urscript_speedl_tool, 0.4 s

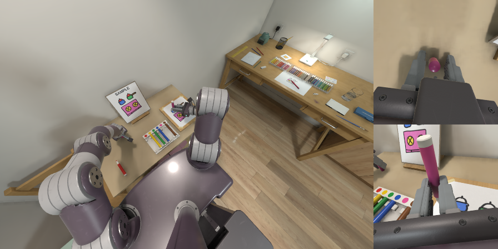R -89 735 542, -93 22 30, 31 1 95, 15. L -476 827 369, -34 90 26, 62 0 79, 34. Base. Camera 857, 0 88 48, 100 0 0

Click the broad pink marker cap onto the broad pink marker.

speedl(in_tool([0.000, 0.000, -0.001, 0.00, 0.00, 0.00]), a=5) # right
rq_move(254) # right
speedl(in_tool([0.002, 0.000, -0.001, 0.00, 0.00, 0.00]), a=5) # left
rq_move(255) # left
set_base([0.000, 0.000, 0.000])
